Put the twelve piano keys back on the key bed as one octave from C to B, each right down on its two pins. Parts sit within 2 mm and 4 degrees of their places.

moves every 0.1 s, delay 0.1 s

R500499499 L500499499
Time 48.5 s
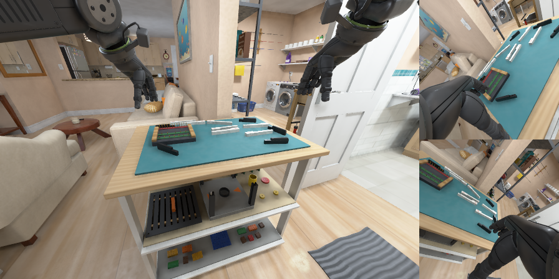C526 R564510342500600500508500600081t513490603i518589604m503590605r489590602l476588586e589495254 L457516355500600500492500400081t513510603i518411604m503410605r489410602l476412586e414497273 E504526

R500498499 L500498499
R500496499e500496501 L500495499e501496501
R500491499e500491501 L500491499e500492501
R500486499e500486501 L500486499e500486501
R500481498e500481501 L500481498e500481501
R500476498e500477501 L500476499e501477501
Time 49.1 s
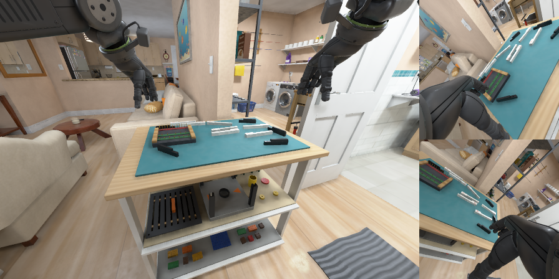C526 R564510342500600500508500600081t513490603i518589604m503590605r489590602l476588586e589494254 L457516355500600500492500400081t513510603i518411604m503410605r489410602l476412586e414497273 E504526

R500471499e499474502 L500471499e501474501
R500467499e497472503 L500467499e503472502
R499467499e497472503 L500467499e502472502
R499468499e498472502 L500468499e502472501
R500471499e499472501 L500471499e501472501
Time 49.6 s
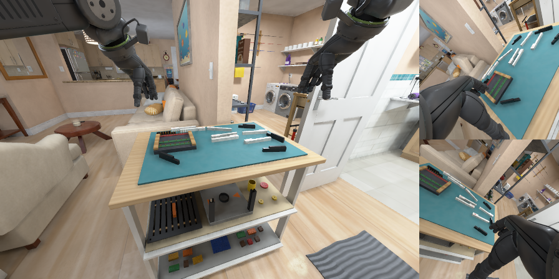C526 R564508342500600500508500600081t513490603i518589604m503590605r489590602l476588586e588494254 L457515355500600500491500400081t513510603i518411604m503410605r489410602l476412586e415497273 E504526

R500472499e500472501 L500472498e500472501
R500472498e500472501 L500472498e500472501
R500471498e500472501 L499471498e500472501
R500470498e499472501 L499470499e501472501
R500471499e500473501 L499472499e501473501
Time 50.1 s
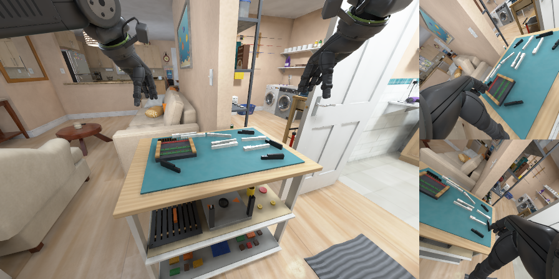C526 R564508342500600500508500600081t513490603i518589604m503590605r489590602l476588586e588494254 L457515355500600500492500400081t513510603i518411604m503410605r489410602l476412586e415497273 E504526

R500473499e500473501 L500473499e501473501
R500473499e500473501 L500472499e501473501
R500473499e500473501 L500472499e500473501
R500471499e499473501 L500471499e501473501
R500472499e500473501 L500472499e500473501
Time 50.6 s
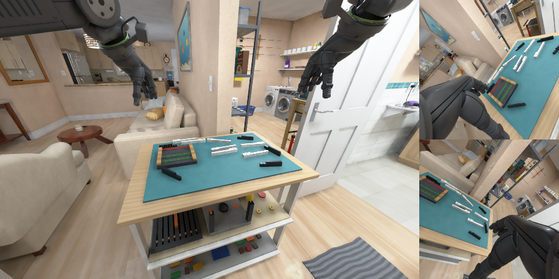C526 R564508342500600500508500600081t513490603i518589604m503590605r489590602l476588586e588494254 L457515355500600500492500400081t513510603i518411604m503410605r489410602l476412586e415497273 E504526

R500471499e499473501 L500472499e501473501
R500472498e500473501 L500473498e500473501
R500472498e500473501 L500472498e500473501
R500473498e500473501 L500473498e500473501
R500473499e500473501 L500472499e501473501
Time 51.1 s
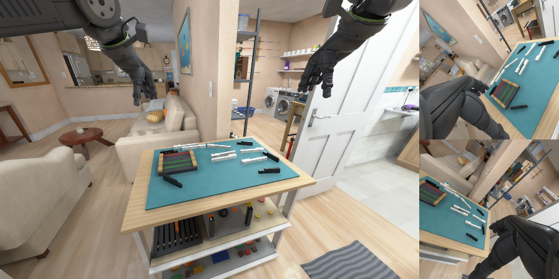C526 R564508342500600500508500600081t513490603i518589604m503590605r489590602l476588586e588493254 L457515355500600500492500400081t513510603i518411604m503410605r489410602l476412586e415496273 E504526

R500473499e500473501 L500473499e501473501
R500471499e499473502 L500471499e501473501
R500472499e500473501 L500472499e500473501
R500472498e500473501 L500472498e500473501
R500472498e500473501 L500472498e500473501
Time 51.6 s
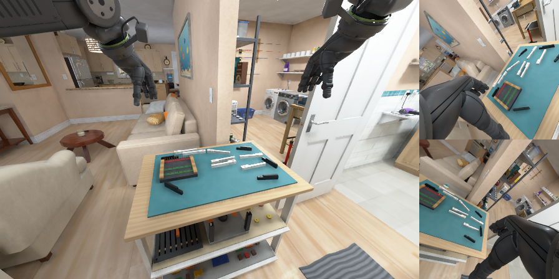C526 R564508342500600500508500600081t513490603i518589604m503590605r489590602l476588586e588493254 L457515355500600500492500400081t513510603i518411604m503410605r489410602l476412586e415496273 E504526

R500472498e499473501 L500472498e501473501
R500473499e499473501 L500473499e501474501
R500474499e500474501 L500474499e500474501
R500476499e501474501 L500476499e499474501
R500479499e503475500 L500479499e498475500
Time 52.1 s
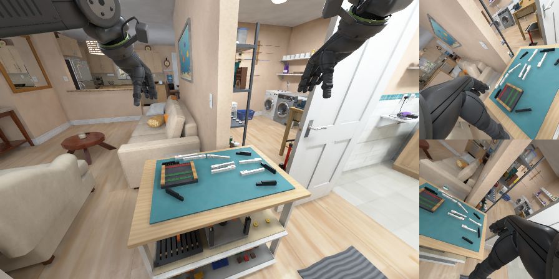C526 R564508342500600500508500600081t513490603i518589604m503590605r489590602l476588586e588493254 L457515355500600500492500400081t513510603i518411604m503410605r489410602l476412586e415496273 E504526

R499484498e502480500 L500484498e499480500
R500489498e501487501 L500489498e499487501
hold
R500497499
hold
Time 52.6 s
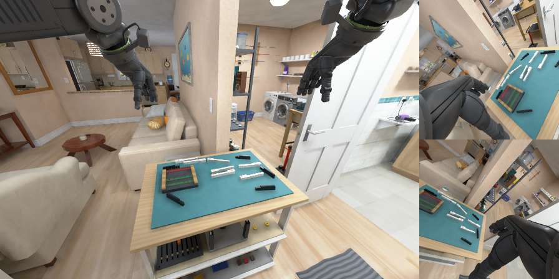C526 R564510342500600500509500600081t513490603i518589604m503590605r489590602l476588586e589495254 L457517355500600500492500400081t513510603i518411604m503410605r489410602l476412586e414497273 E504526

hold
hold
hold
B504497496
B515491487
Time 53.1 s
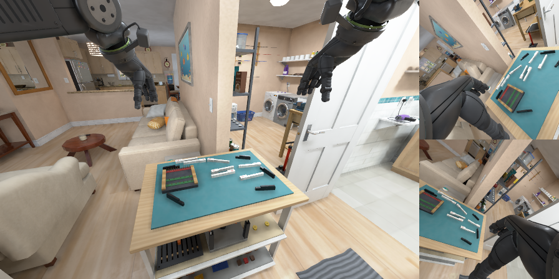C526 R564510342500600500508500600081t513490603i518589604m503590605r489590602l476588586e589495254 L457517354500600500492500400081t513510603i518411604m503410605r489410602l476412586e414497272 E504526

B527483477
B538476468
B544471462
L505500504 B546470460
B543471462
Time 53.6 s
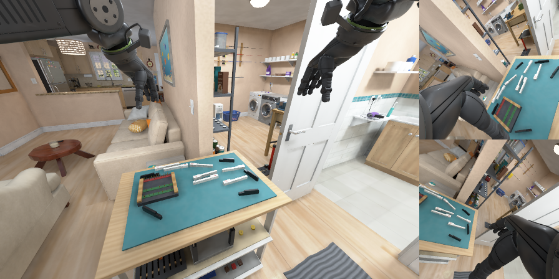C526 R564510342500600500509500600081t513490603i518589604m503590605r489590602l476588586e587495253 L458517355500600500491500400081t513510603i518411604m503410605r489410602l476412586e412497269 E504526

B536476469
B525484478
B512492489
B508496493
B515495488
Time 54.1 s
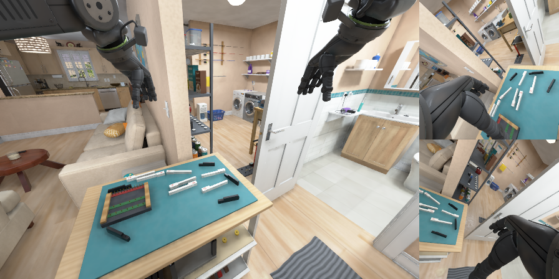C526 R563510341500600500508500600081t513490603i518589604m503590605r489590602l476588586e587494252 L457516353499600500492500400081t513510603i518411604m503410605r489410602l476412586e412497270 E504526

B527490478
B537485469
B544482464
B547481461
B546482463
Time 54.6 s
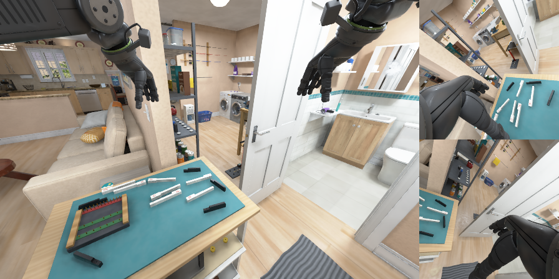C526 R564511342500600499509501600081t513490603i518589604m503590605r489590602l476588586e588495253 L458517355500600499491499400081t513510603i518411604m503410605r489410602l476412586e414497272 E504526

B540484467
B531488474
B519493484
B509497493
B509498493
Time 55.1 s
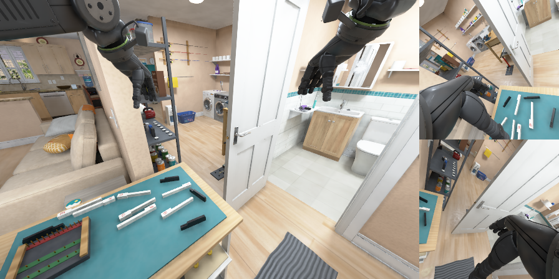C526 R564510341500600500508500600081t513490603i518589604m503590605r489590602l476588586e588494252 L457516354500600500492500400081t513510603i518411604m503410605r489410602l476412586e413497271 E504526

B519497485
B531494476
B541492469
B547491465
B549491463
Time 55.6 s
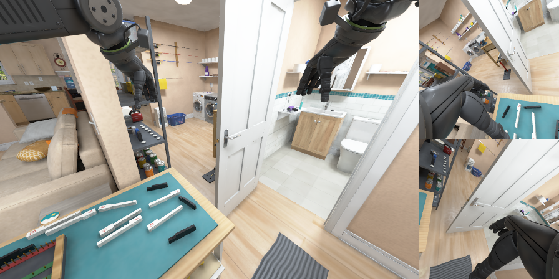C526 R564510342500600500509500600081t513490603i518589604m503590605r489590602l476588586e589495254 L457517355500600500491500400081t513510603i518411604m503410605r489410602l476412586e415497273 E504526

B546491465
B540492469
B530494476
B519496485
hold
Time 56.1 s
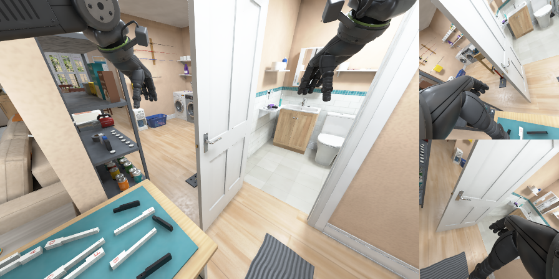C526 R564510341500600500508500600081t513490603i518589604m503590605r489590602l476588586e588494252 L457516354500600500492500400081t513510603i518411604m503410605r489410602l476412586e413497269 E504526

hold
hold
hold
hold
hold
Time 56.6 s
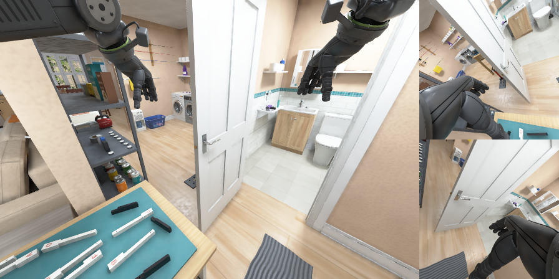C526 R564510342500600500508500600081t513490603i518589604m503590605r489590602l476588586e589495254 L457516354500600500491500400081t513510603i518411604m503410605r489410602l476412586e414497273 E504526

hold
hold
hold
hold
hold
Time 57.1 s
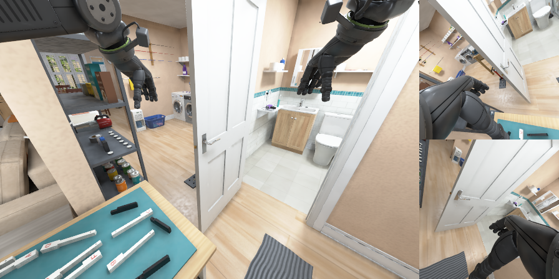C526 R564510342500600500508500600081t513490603i518589604m503590605r489590602l476588586e589495254 L457516354500600500492500400081t513510603i518411604m503410605r489410602l476412586e414497273 E504526

hold
hold
E504502
E524512
E555529
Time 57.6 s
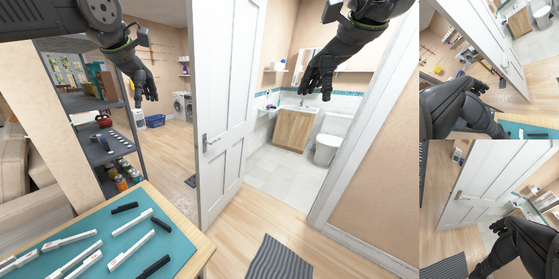C526 R566510340500600500511500599081t513490603i518589604m503590605r489590602l476588586e589494252 L460516355500600500489500401081t513510603i518411604m503410605r489410602l476412586e415497274 E505527

E588547
E610559
E614561
E599552
E567535
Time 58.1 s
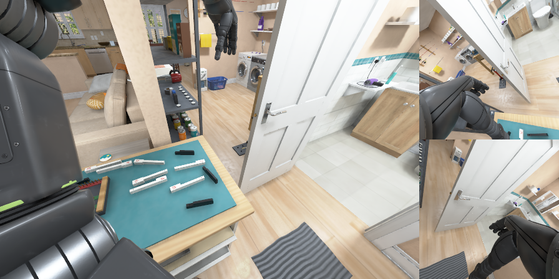C541 R608505301500600500554500584081t513490603i518589604m503590605r489590602l476588586e589490212 L520512362500600500446500416081t513510603i518411604m503410605r489410602l476412586e443493310 E532541

hold
hold
hold
hold
hold
hold
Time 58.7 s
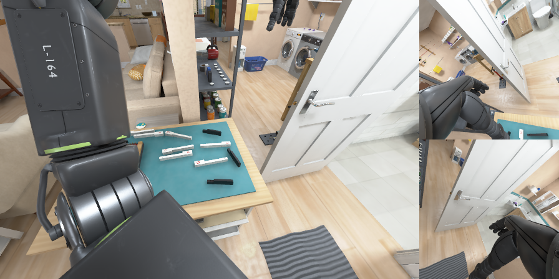C546 R618504282500600500568500573081t513490603i518589604m503590605r489590602l476588586e584488198 L542510358500600500432500427081t513510603i518411604m503410605r489410602l476412586e458491320 E542546

L495506501500499500500t500499500i500501500m500502500r500502500l500501501e497505506
L490514505500497500500t500493501i500507501m500507500r500507500l500505503e491510511
L481529511500493500500t500489501i500512501m500512500r500512500l500509504e481515515
L473542518500489500500t500486501i500514501m500512500r500512500l501509504e473522519
L464554522500486500500t500487500i500512500m500512500r500512500l501508503e466530522
L459562523500485500500t500488500i500511500m500512500r500512500l500508502e463537524
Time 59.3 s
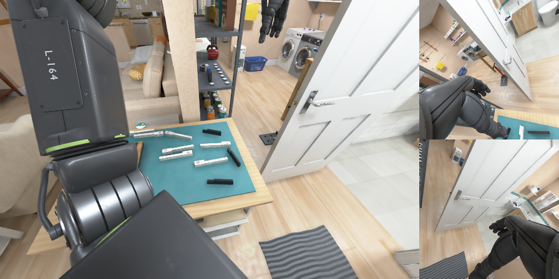C546 R618504282500600500568500573081t513490603i518589604m503590605r489590602l476588586e584489198 L536520362500600500439500421062t513498605i518424606m503423605r490422602l477421590e449498326 E542546

L456566523500484500500t500488500i500511500m500512500r500512500l500512501e462541523
L455567521500483500500t500498500i500504500m500505500r500506500l500508501e463545521
L454567519500483500500t501487498i500505499m500502499r500505500l500506500
L454568517500483500500t499500500i500503500m500502500r500502500l500502500e466552515
L453568516500483501500t500497500i500504500m500505500r500504500l500504500
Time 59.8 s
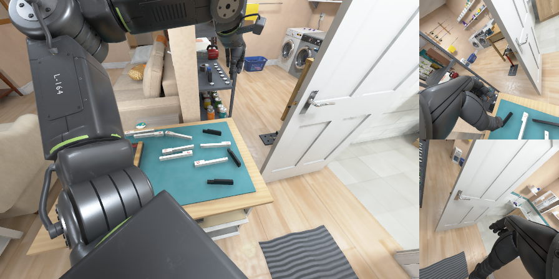C546 R618504282500600500568500573081t513490603i518589604m503590605r489590602l476588586e584489197 L520545371501600500456500410040t513487604i518435605m503434605r490434602l477433592e436512333 E542546

L453568514500483501500t499500500e468558508
L452567513500483501500t501490498i500505499m500502499
L451568510500483500500t502473492i500513496m500505498
L451568509500483500500t500498500i500502500m500501500
L451568506500484501500t499508502i500496501m500500501
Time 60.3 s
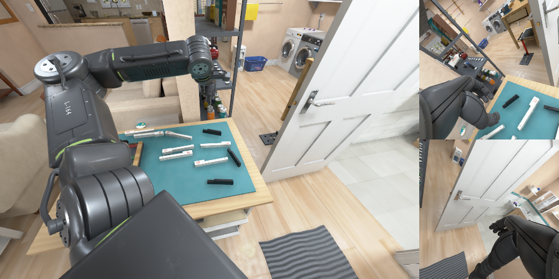C546 R618504282500600500568500573081t513490603i518589604m503590605r489590602l476588586e584489197 L499576379501600500482500402014t514469601i518446603m503440604r490438602l477437592e419541335 E542546

L451568504500484501500
L451568502500483501500
L451568501500483500500e477532478
L451568499500483500500e480519480
L452565497500484501500e483507482
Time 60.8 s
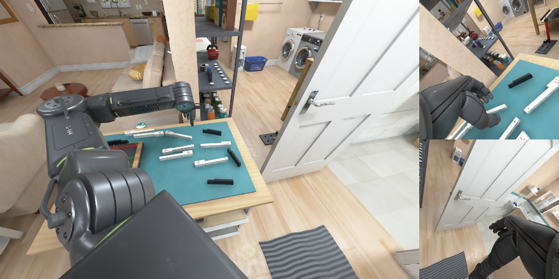C546 R618504283500600500568500573081t513490603i518589604m503590605r489590602l476588586e584489198 L481602381501600500503500400031t512482604i518439605m503439605r490438602l477437592e411556328 E542546

L456561496501485501500e490501489
L465557496501488501500e496496497
L475553496500491500500e503494505
L486543497500495500500e508495511
L494532498
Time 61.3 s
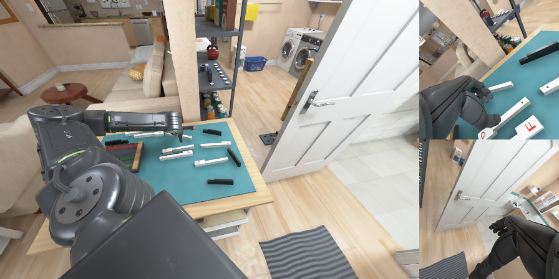C546 R618504283500600500568500573081t513490603i518589604m503590605r489590602l476588586e585489198 L464630381500600500523500403031t512483604i518439605m503439605r490438602l477437592e407557325 E542546

L499518498
hold
hold
hold
hold
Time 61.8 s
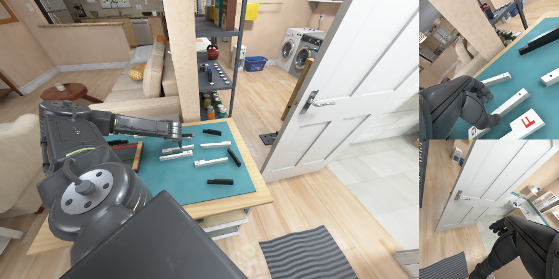C546 R618504283500600500568500573081t513490603i518589604m503590605r489590602l476588586e584489198 L463637381500600500525500403031t512483604i518439605m503439605r490438602l477437592e409556327 E542546

L500499499
hold
hold
L500498498
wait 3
L498506499
L497514498500499501500
L497520498
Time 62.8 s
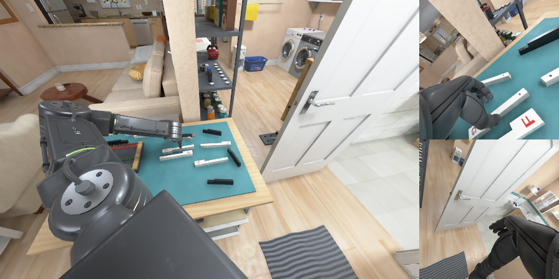C546 R618504283500600500568500573081t513490603i518589604m503590605r489590602l476588586e584489198 L463637380500600500525500403031t512483604i518439605m503439605r490438602l477437592e409556327 E542546

L498520498t500497500i500502500m500503500r500503500l500502500
L499516499t500494500i500505500m500505500r500505500l500504500
L499511499r500505500l500505500
L500505499t500495500i500505500m500505500r500505500l500505500
Lt500496500i500505500m500505500r500505500l500505500
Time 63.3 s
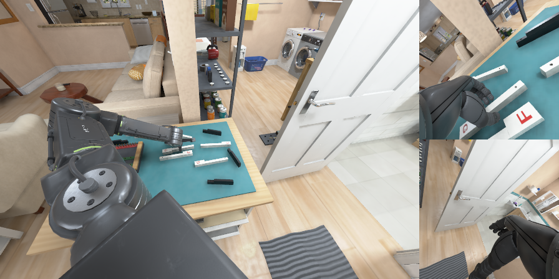C546 R618504283500600500568500573081t513490603i518589604m503590605r489590602l476588586e584489198 L462645380499600500525500403022t512478604i518443605m503443605r490443602l477441592e412557330 E542546

Lt500496500i500505500m500505500r500505500l500505500
Lt500496500i500505500m500505500r500505500l500505500
Lt500496500i500505500m500505500r500505500l500506500
Lt500496500i500505500m500505500r500505500l500506500
Lt501500500i500505500m500500499r500501500l500506500
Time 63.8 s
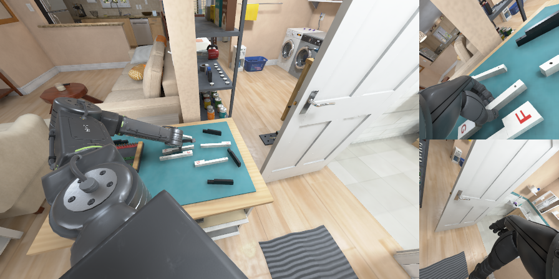C546 R618504283500600500568500573081t513490603i518589604m503590605r489590602l476588586e584489198 L462645380499600500525500403011t512473605i518450606m503450606r489450603l477449592e412557330 E542546

Lt501496499i500502499m500501499r500501499l500505500
Lt501489496i500504498m500502498r500502499
Lt501482494i499506497m500505499
Lt501482494i499508497
Lm500505498
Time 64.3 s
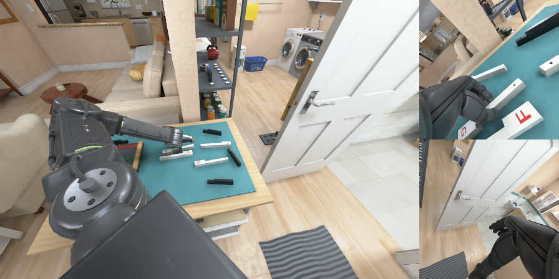C546 R618504283500600500568500573081t513490603i518589604m503590605r489590602l476588586e584489198 L462645380500600500525500403008t513472604i518451605m503451605r489451602l476454592e412557330 E542546

L500495499t501485495i500510497r501503499
L500487499i500510496
L498474498
L496461498501498500500
L487454496500493500500
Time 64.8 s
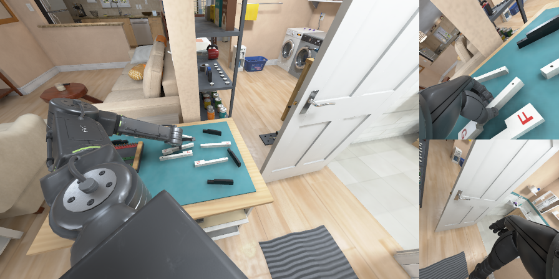C546 R618504283500600500568500573081t513490603i518589604m503590605r489590602l476588586e584489197 L461640380499600500526500403008t513471604i518451605m503451605r490452602l476455592e409556327 E542546

L475455493500486500500
L458464490500476500500t499484494r500501500
L442478487500467500500e479495472
L430490485500460500500e482487475
Re501499500 L424497484499456500500e487479479
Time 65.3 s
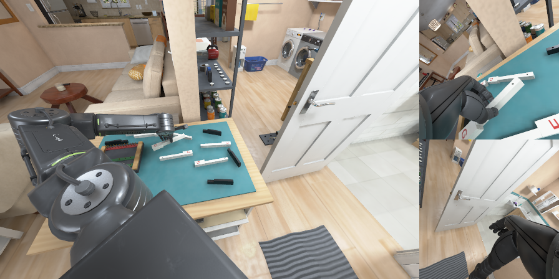C546 R618504283500600500568500573081t513490603i518589604m503590605r489590602l476588586e584489198 L450626378500600500547500412008t513471604i518451605m503451605r490452602l476455592e401556317 E542546

Re501500500 L422498483500455500500r500503499e491473484
L421499483500454501500e494470487
L420498483500454501500e498467491
L420498483500454501500e502467496
L425499484500457501500e505471501
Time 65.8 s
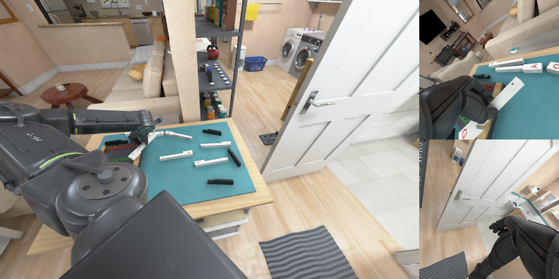C546 R619504283500600500568500573081t513490603i518589604m503590605r489590602l476588586e585489198 L415626372502600500593498462008t513471604i518451605m503451605r490452602l476455592e397543309 E542546

L434501486500461501500e507478506
L448505489500470501500e508485509
L465509493500479501500e508493511
L480509495500488501500
L491506497
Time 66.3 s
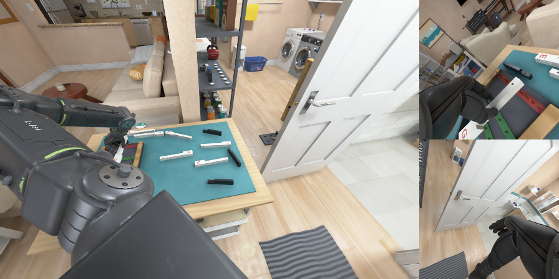C546 R619504283500600500568500573081t513490603i518589604m503590605r489590602l476588586e585489198 L393628368502600500600499505008t513471604i518451605m503451605r490452602l476455592e399537311 E542546

hold
hold
hold
hold
L500503500499501500500
L500507500498502500500
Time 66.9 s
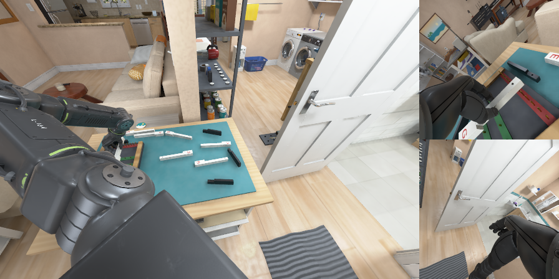C546 R619504283500600500568500573081t513490603i518589604m503590605r489590602l476588586e585489198 L391629367501600500599499510008t513471604i518451605m503451605r490452602l476455592e400537313 E542546

L500508500t499485495i499509497m501505498
L500506499498501500500
L500505499
L501505499499500500500
L501504499499500500500
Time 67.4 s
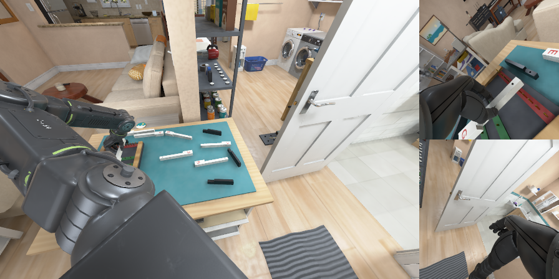C546 R619504283500600500568500573081t513490603i518589604m503590605r489590602l476588586e585489198 L391632368501600497600499509008t513471605i517451605m504451605r490452602l476455592e401539315 E542546

hold
hold
hold
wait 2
L499498498501501500500
L499499498502501500500
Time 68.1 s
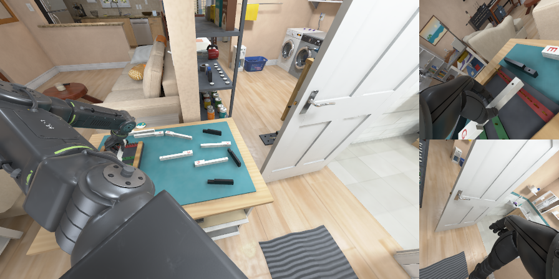C546 R619504283500600500568500573081t513490603i518589604m503590605r489590602l476588586e585489198 L391633368501600496600499508008t513471605i517451605m504451605r490452602l476455592e401539315 E542546

L500502498t498485494
L500504498
L500506499
L500506499
L500507499
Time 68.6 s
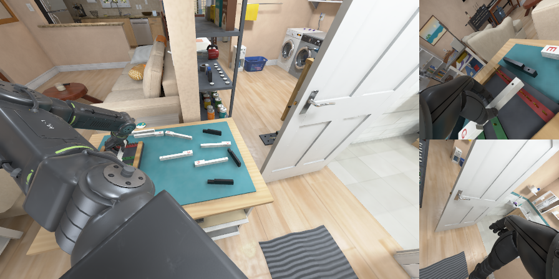C546 R619504283500600500568500573081t513490603i518589604m503590605r489590602l476588586e585489198 L391635368501600498600499508008t512472604i517451605m504451605r490452602l476455592e401540316 E542546

L501507499
L500506498
L500506498501500500500
L500505498
hold
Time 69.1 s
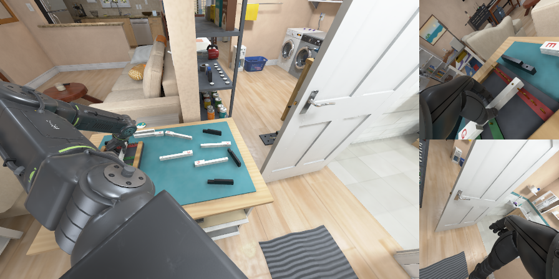C546 R619504283500600500568500573081t513490603i518589604m503590605r489590602l476588586e585489198 L391638367501600498600499508008t512472604i517451605m504451605r490452602l476455592e402541317 E542546

hold
L500499499
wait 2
L500500499t499489497i500506498m500504499r500502499
Lt500497499i500502499m500501499r500501500
L500499499t500501500i500499500m500499500r500499500l500499500
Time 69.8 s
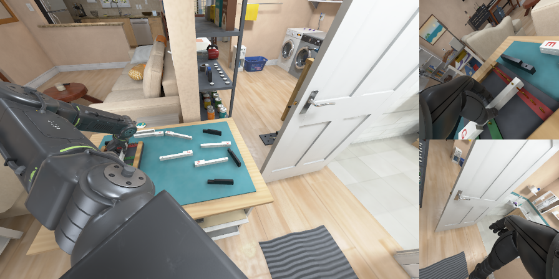C546 R619504283500600500568500573081t513490603i518589604m503590605r489590602l476588586e585489198 L391639368501600498600499508008t512472604i517451605m504451605r490452602l476455592e402542317 E542546

L500496499t500501500i500498500m500498500r500498500l500498500
L500490499t500501500i500498500m500498500r500497500l500497500
L501482499t500499500i499500500m500499500r500499500l500499500
L504474498500503500500t500503500i500497500m500497500r500496500l500496500
L511470498500507500500t500506500i500493500m500493500r500491500l500490500
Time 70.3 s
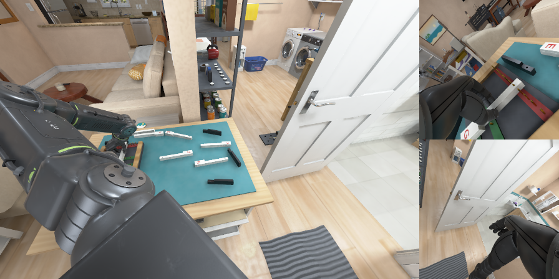C546 R619504283500600500568500573081t513490603i518589604m503590605r489590602l476588586e585489198 L391635368501600498600499508012t513473605i517449605m504449605r489450602l476452592e401539315 E542546

L525476499500515500500i501493500m500493500
L541486500500525500500
L558494500500535500500r500498500l501495500
L570498500501543500500
L577499500501547499500
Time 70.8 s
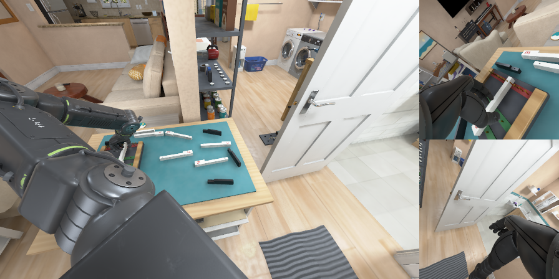C546 R619504283500600500568500573081t513490603i518589604m503590605r489590602l476588586e585489198 L405628368500600498597500477025t512479605i517442605m504442605r489441602l477441592e401535313 E542546

L580499499501549499500
L581499499501550499500
L581500499501550499500
L576501499500547499500
L570503499500543499500
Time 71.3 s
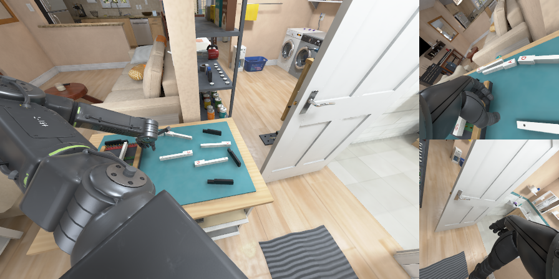C546 R619504283500600500568500573081t513490603i518589604m503590605r489590602l476588586e585489198 L438628368499600500559500420025t512480605i518442605m504442605r489441602l477440592e402538317 E542546

L555510500500534498500
L539519499501525498500
L522523499501514499500
L510523499
L503515499
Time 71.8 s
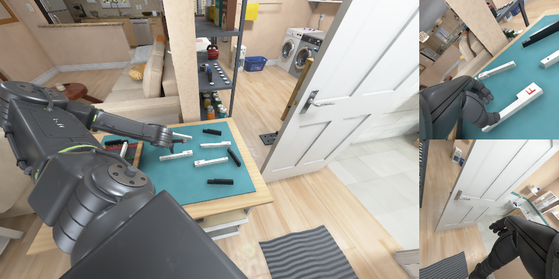C546 R618504283500600500568500573081t513490603i518589604m503590605r489590602l476588586e584489198 L456633367500600500524500403025t512480605i518442605m504442605r489441602l477440592e405544322 E542546

hold
hold
L500500498
hold
hold
hold
